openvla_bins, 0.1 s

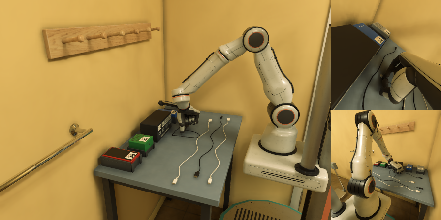R 111 121 1403, 3 93 37, 38 -35 86, 2, tips 25 50 153, 26 82 156, 9 65 89, -15 61 79, -32 59 72. Base. Camera 620, -2 -93 -36

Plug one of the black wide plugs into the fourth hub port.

128 128 128 128 128 128 10 128 128 128 127 128 127 128 128 128 128 128 128 128 128 128 128 128 128
